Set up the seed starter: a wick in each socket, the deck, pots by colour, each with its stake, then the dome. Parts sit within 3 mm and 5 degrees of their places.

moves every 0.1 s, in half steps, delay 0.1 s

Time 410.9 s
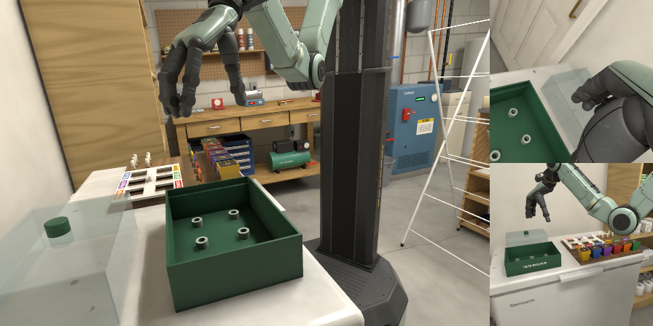C518 R488510371500600500433500426115t519487648i527625649m505626650r484626645e546501454

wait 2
Ri501500500m501500500r500488501
Ri502500500m502500500r500451492
Ri503500500m502500500r502430465
Rm502500500r503442438
Rr503474446
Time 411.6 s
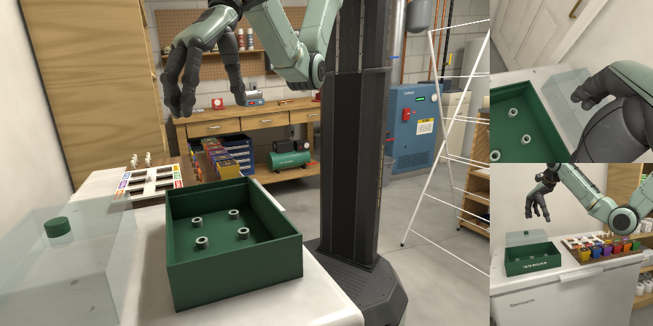C518 R488510371500600500433500426115t519487648i529625649m507626650r483574634e546501454

hold
Rr500500492
hold
Rr500500499 B500500502
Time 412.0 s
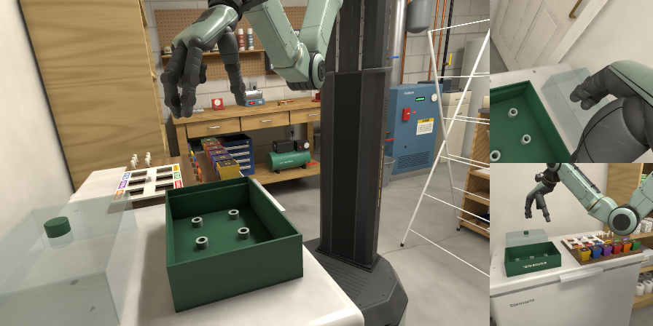C518 R488510371500600500433500426115t519487647i530625649m508626650r486548581e546501454

B500500507
B500500515
B500500522
R503500499 B500500529
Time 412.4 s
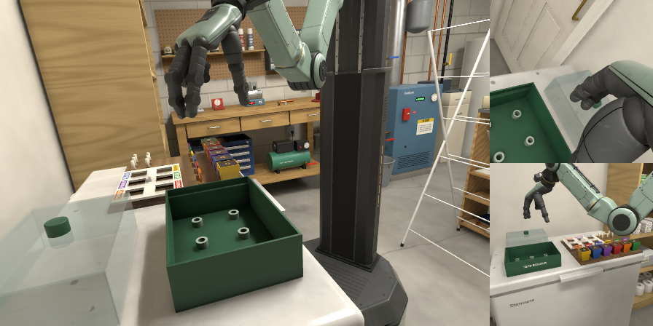C518 R491510369500600500435500424115t519487647i530625649m508626650r486548580e547501453

B500500535
R501500498 B500500541
R501500498 B500500547
B500500552
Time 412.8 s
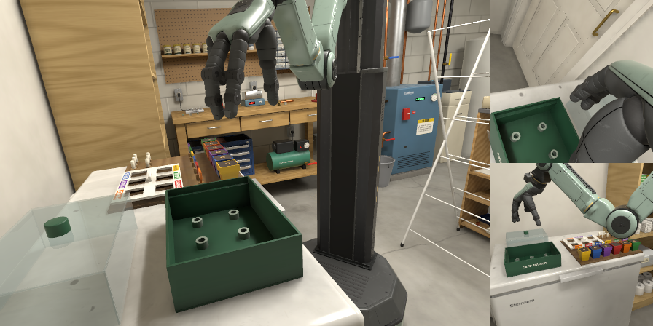C518 R507510359500600500443500418115t519487647i530625649m508626650r486548580e554501449

R503500500 B500500556
B500500560
B500500563
B500500565
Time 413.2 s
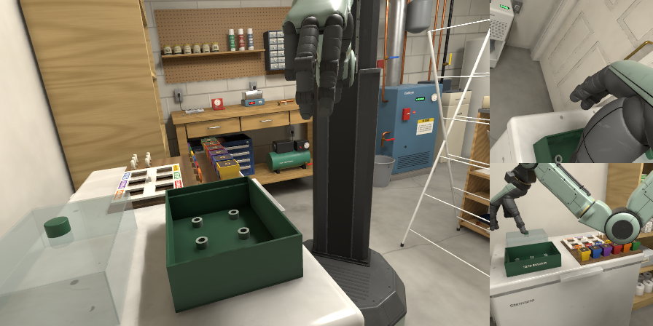C518 R535510346500600500458500409115t519487647i530625649m508626650r486548580e566501443

B500500566
B500500567
B500500568
B500500567
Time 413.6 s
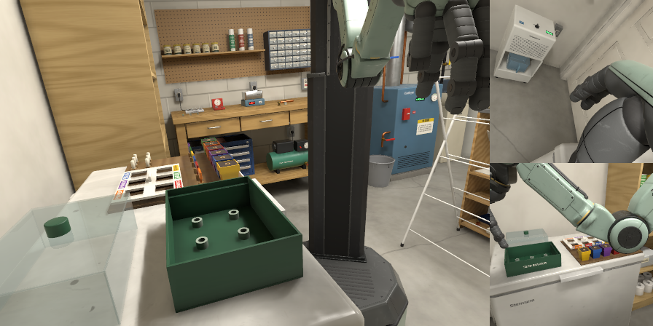C518 R571510338500600500477500403115t519487647i530625649m508626650r486548580e581501439

B500500565
B500500562
B500500559
B500500555
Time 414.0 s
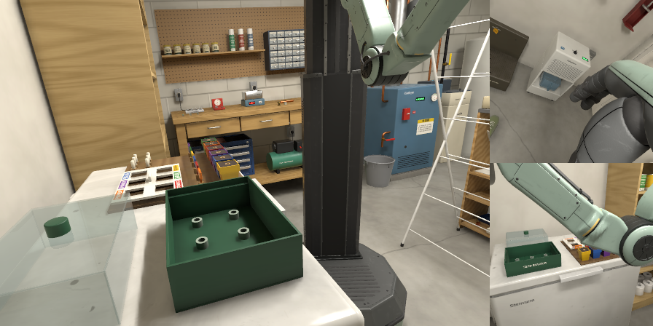C518 R607510338500600500497500400115t519487647i530625649m508626650r486548580e597501439

B500500551
B500500546
B500500541
B500500534
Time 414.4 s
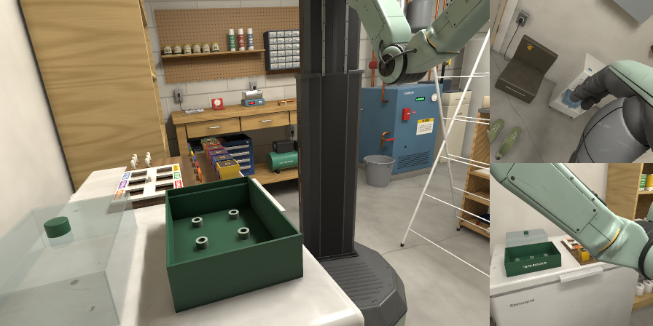C518 R635510342500600500513500401115t519487647i530625649m508626650r486548580e609501440

R498500500 B500500527
B500500521
R498498498 B500500514
R496498498 B500500506
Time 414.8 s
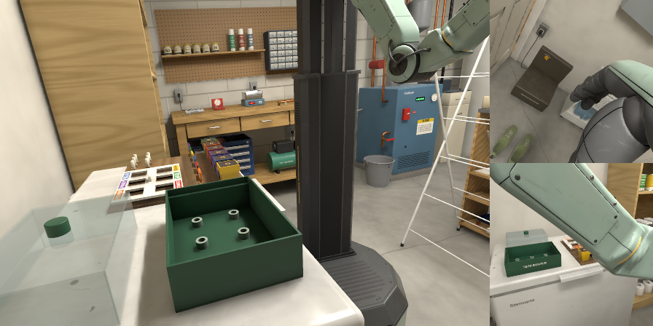C518 R650510346500600500521500402115t519487647i530625649m508626650r486548580e615501442

B505500501
B515500500
B529500500
R503506492 B540500499
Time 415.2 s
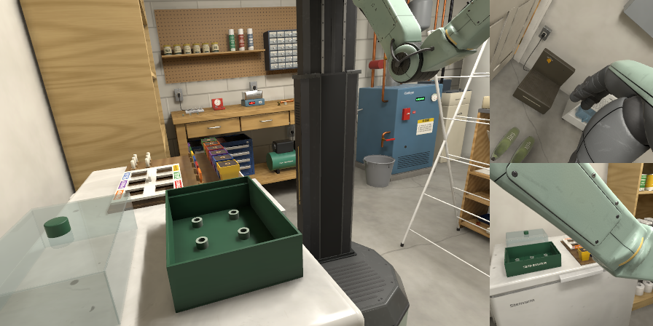C518 R651509345500600500523500403115t519487647i530625649m508626650r486548580e617501440

B548500499
B552500500
B551500500
B547500500
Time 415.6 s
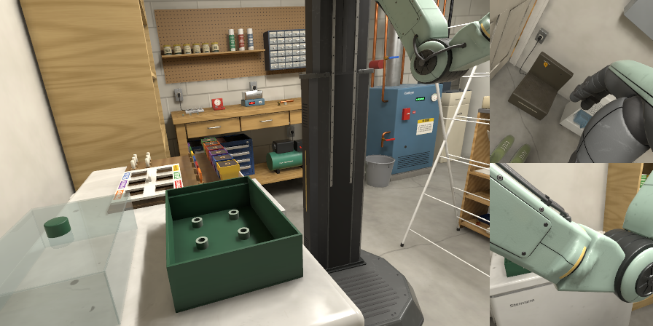C518 R656511324500600500523500403115t519487647i530625649m508626650r486548580e621501420

B539500500
B527500500
B514500500
B504500498
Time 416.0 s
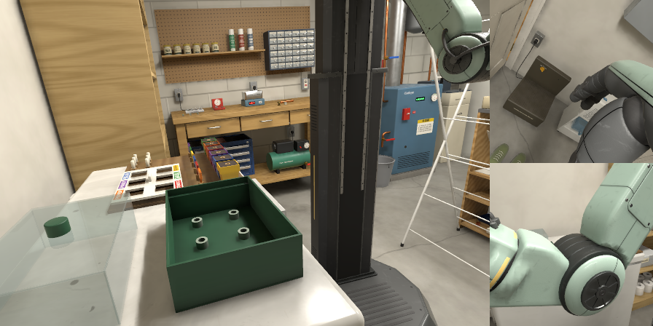C518 R660511307500600500523501403115t519487647i530625649m508626650r486548580e625501403

B499500493
B499500486
B500500479
R499504494 B500500473
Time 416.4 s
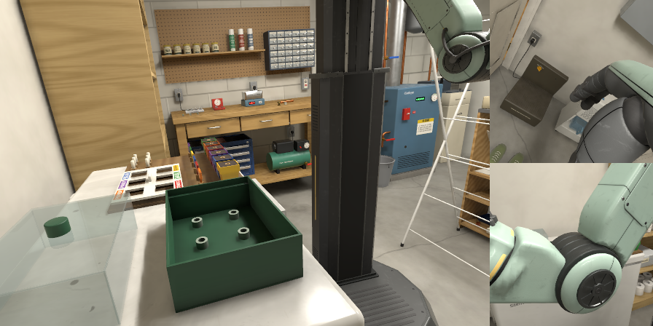C518 R657510307500600500521500402115t519487647i530625649m508626650r486548580e624501402

R497502496 B500500467
B500500461
B500500455
R498500500 B500500451
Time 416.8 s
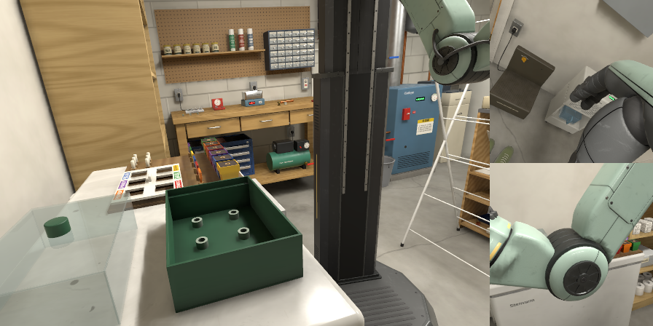C518 R640510301500600500511500401115t519487647i530625649m508626650r486548580e616501400

B500500447
B500500443
B500500439
R499498503 B500500436
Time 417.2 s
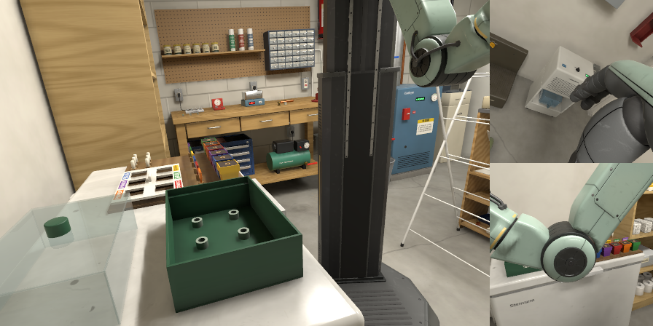C518 R611511297500600500495500400115t519487647i530625649m508626650r486548580e604501399

B500500434
B500500433
B500500432
R500500500 B500500432
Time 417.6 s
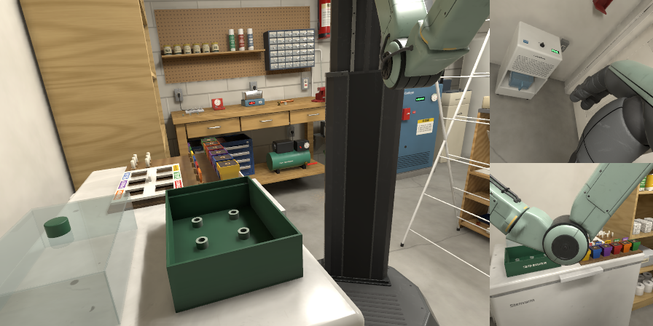C518 R575510299500600500475500403115t519487647i530625649m508626650r486548580e588501400

B500500433
B500500434
B500500436
B500500439
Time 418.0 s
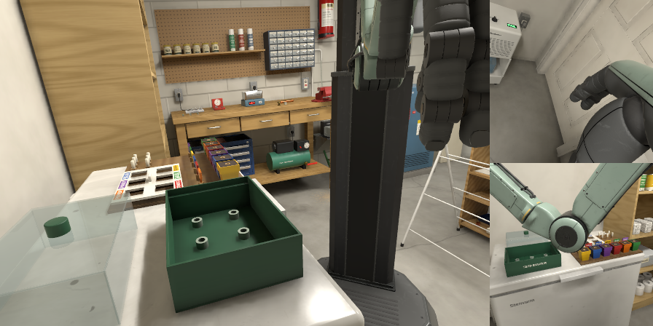C518 R539510309500600500455500411115t519487647i530625649m508626650r486548580e573501404

B500500442
B500500446
B500500450
B500500455
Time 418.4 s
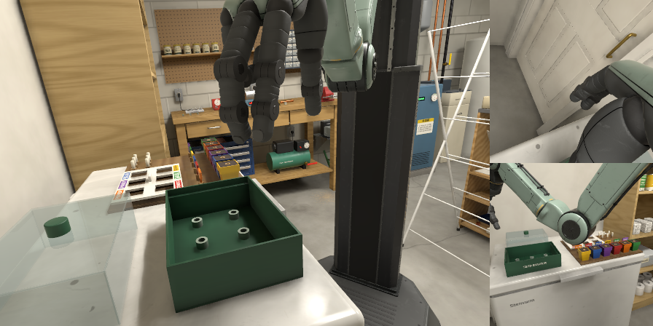C518 R510510323500600500440500420115t519487647i530625649m508626650r486548580e561501411

B500500460
R501500498 B500500466
B500500473
B500500479
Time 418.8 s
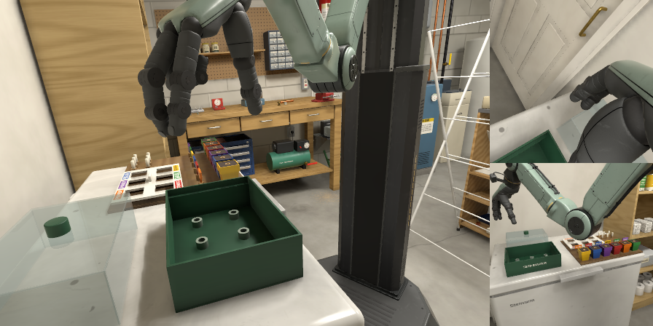C518 R492510335500600500431500428115t519487647i530625649m508626650r486548580e553501416

R503500499 B500500485
R504500497 B500500492
hold
hold
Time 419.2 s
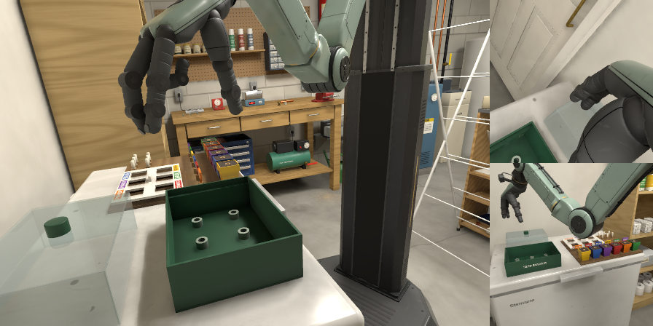C518 R485510340500600500427500432115t519487647i530625649m508626650r486548580e550501419

hold
hold
hold
R500504500
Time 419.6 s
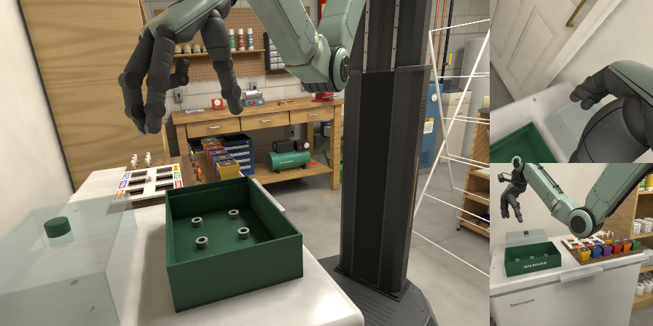C518 R485510340500600500427500432115t519487647i530625649m508626650r486548580e550501419

R500514500e500514500
R500530500e500532500
R500544500e500542500
R500552500e503546503
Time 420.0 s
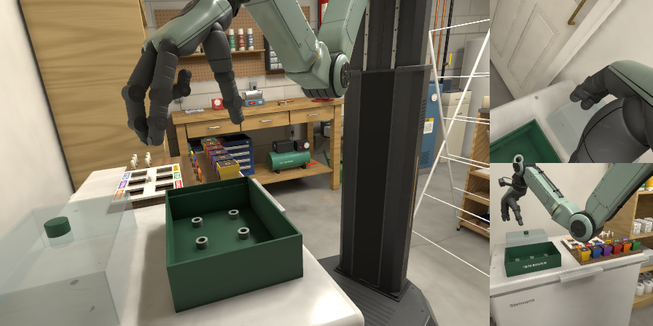C518 R485515340500600500427500431115t519487647i530625649m508626650r486548580e550505419

R500550500e503544503
R500542500e502540501
R500534500e498538499
R500538500e498540499
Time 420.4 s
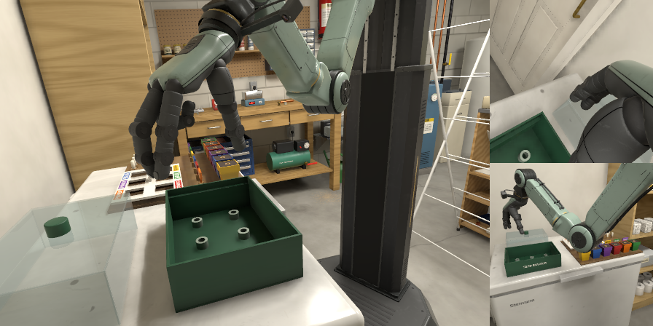C518 R485526340500600500427500431115t519487647i530625649m508626650r486548580e551514419

R500538500e498540499
R500530500e497538497
R500512500e495522496
hold
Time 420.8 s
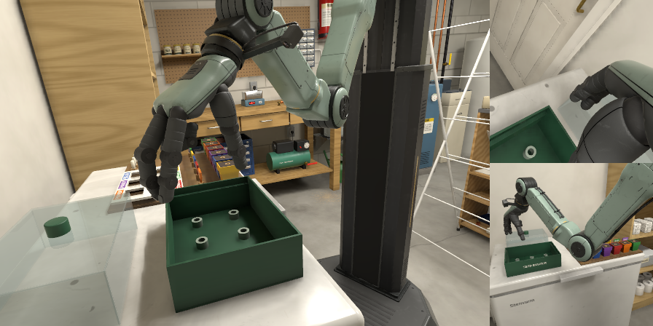C518 R485533340500600500427500431115t519487647i530625649m508626650r486548580e550523419

hold
hold
hold
R491504516500502500500t500501501i500496501m500499500
R478506534500506500500t500505501i500493501m500495500
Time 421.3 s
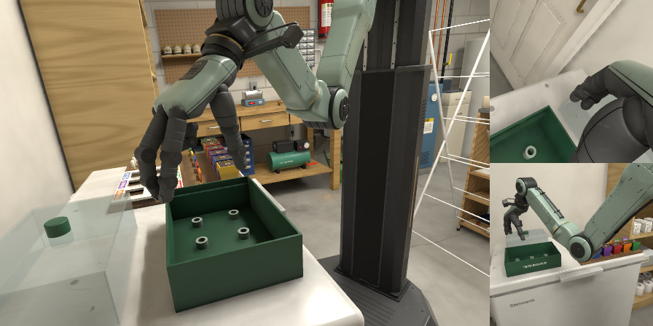C518 R485533340500600500427500431115t519487647i530625649m508626650r486548580e550524418

R462508560500508500500t500508501i500490500m500492500
R452510577500510500500t500510501i500490500m500490500
R445514589500512500500t500510501i500490500m500490500
R444514591500514500500i500490500m500489500
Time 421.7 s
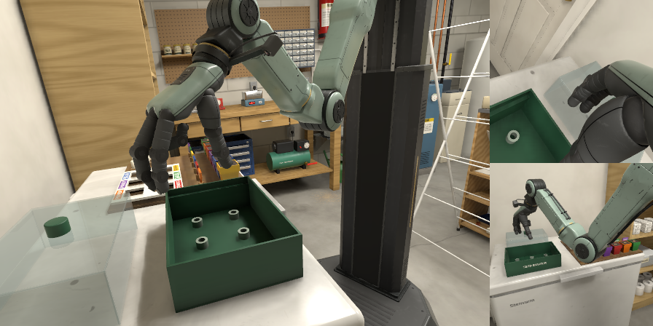C518 R478534352500600500423500436102t519494648i530613650m508618650r486548580e549526425

R444514591500514500500t500504499i500490500m500489500
R442514590502514501500t500503498i500490500m500489500
R441514592502514501500t500506499i500490500m500489500
R444514591500514500500t500509500i500489500m500489500
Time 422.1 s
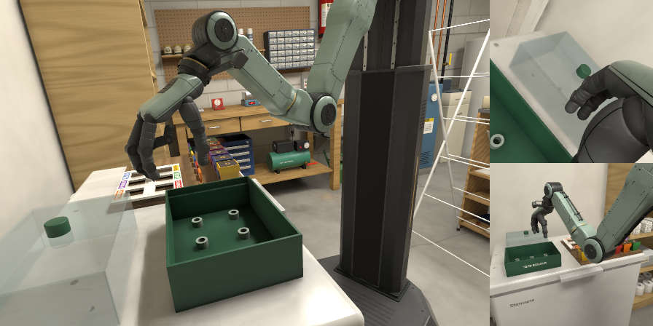C518 R465537372500600500417500444080t520503649i530600650m508603650r486548580e546528434

R444516591500514500500t500510500i500489500m500489500
R444514591502514501500t500511500i500489500m500490500
R442514590502512501500t500510500i500489500m500490500
R442514590502512501500t500510500i500489500m500489500
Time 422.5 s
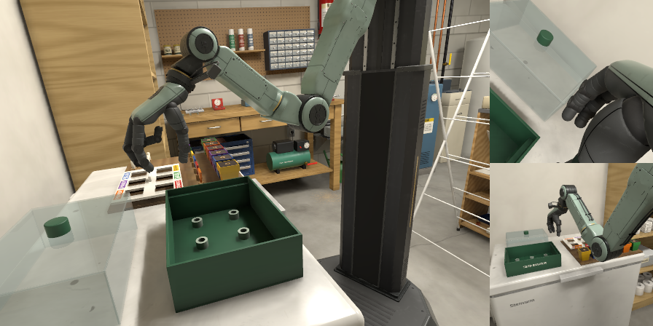C518 R453541392500600500412500453054t520514649i530586650m508589650r486548580e543529442

R443514593502514501500t500511500i500494500m500489500
R444514591500514500500t500511500i500495500m500495500
R444514591500514500500t500511500m500496500
R442514590502514501500t500501500
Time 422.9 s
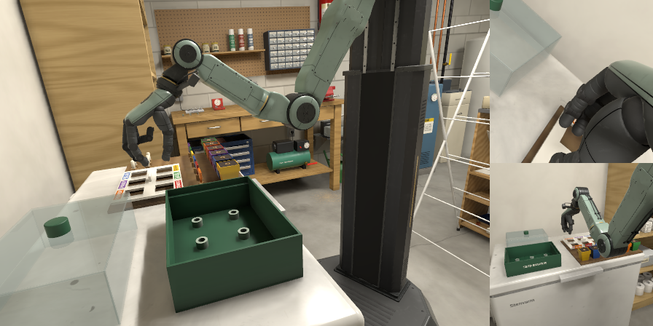C518 R440544413501600499408501462030t520528649i530576650m508577650r486548580e538528449

R442514590501514503500t500507498i500496498m500494498r500500498
R444514591501514503500t500502500i501500500m500499500r501500500
R444512591502514501500t500505500i500501500
R444512591502514501500t500499500r500500501
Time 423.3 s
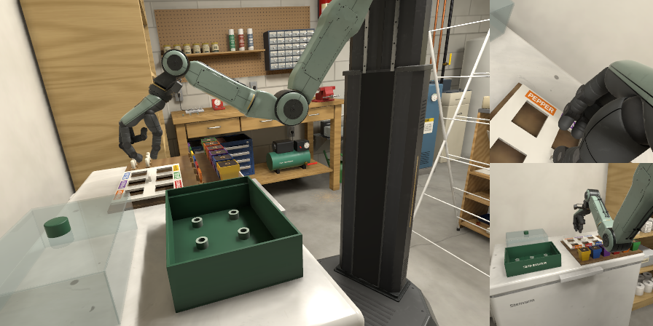C518 R427547433500600500404500472018t520535648i531572649m508573649r487548579e532525456

R442514590501514503500t500508498i499497499m500497499r499500498
R442516590501514503500t500502500i500501500m500501500r499500500
R444514591502514501500m500501500
R445514589502512501500r500500501
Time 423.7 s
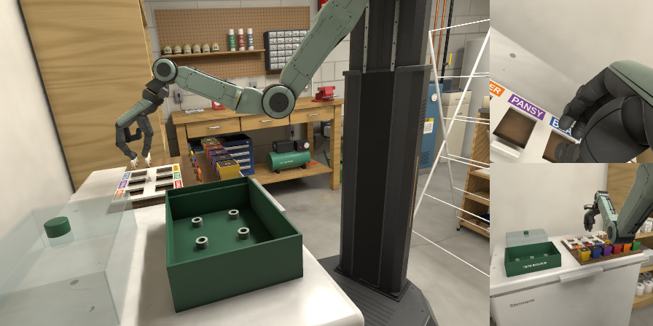C518 R414550453501600500402500482014t520539648i530573649m508573649r486548579e525520463

R447516584501512503500
R451516575499512502500
R465516552499508502500
R481514527501504503500
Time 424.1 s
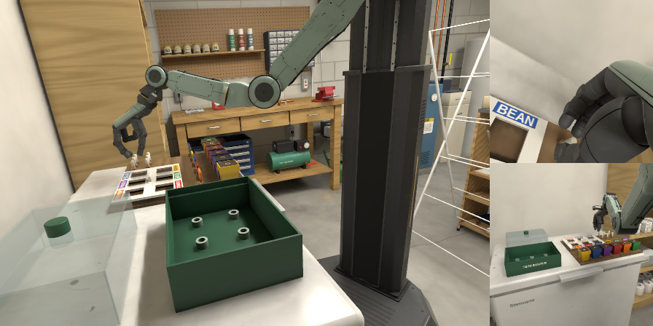C518 R403554472501600499400501491018t520538649i530575650m508575650r486548579e516512470

R493510510
hold
hold
R498496495
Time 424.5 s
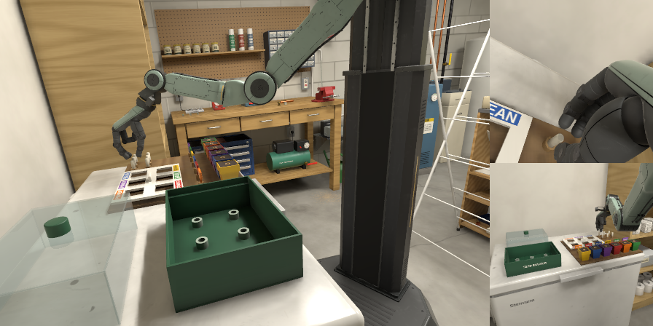C518 R400556476500600500400500493018t520538649i530575650m508575650r486548579e514510472

R496494494
R496500494
R498510495
hold
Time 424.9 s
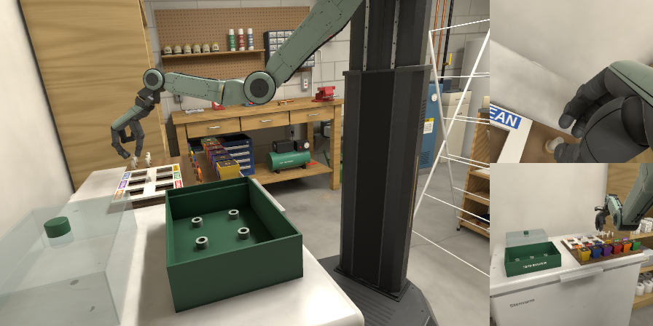C518 R400556475500600500400500493018t520538649i530575650m508575650r486548579e514510471

R500502500
hold
hold
R502522501t500502500i500499500m500498500
R502540501t500505500i500496500m500495500
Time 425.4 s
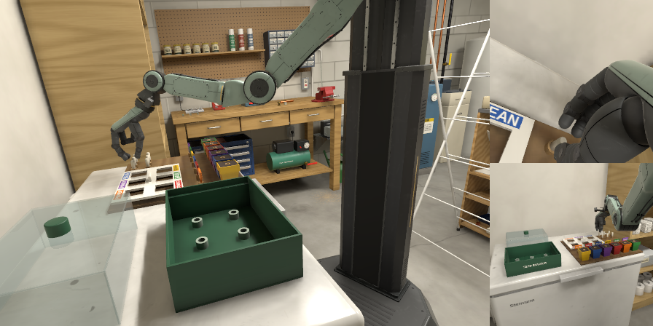C518 R399557475500600500400500493018t520538649i530575650m508575650r486548579e514510471

R502532501
Rt500504500i500496500m500495500
R500500500t500504500i500496500m500495500
Rt500504500i500496500m500495500
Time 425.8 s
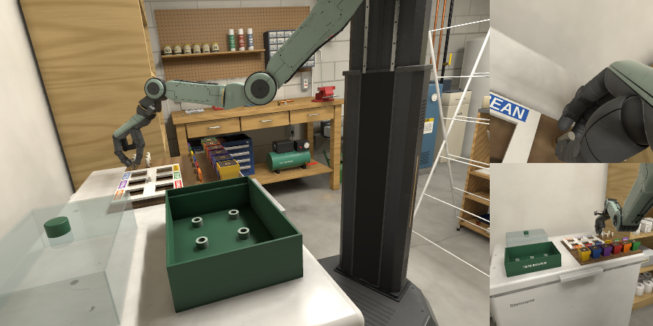C518 R400563475500600500400500493008t520542649i531571650m508569650r486548579e515510471

R500494500t499499500i500495500m500499500
R500486500i500495500m500500499
R501472498i500495500
R504460495t500504499i500500499m500498499
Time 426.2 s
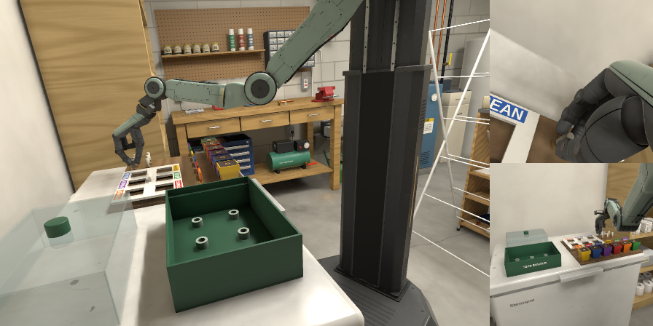C518 R400561475500600500400500493005t520542649i531566650m508567650r486548579e515510471

R516456479t501508498i500500499m500496499r500501497
R531460459t501506499r500500496
R548468438501502498500t500503499m500497499
R559474423t500503499i499498499r500500497
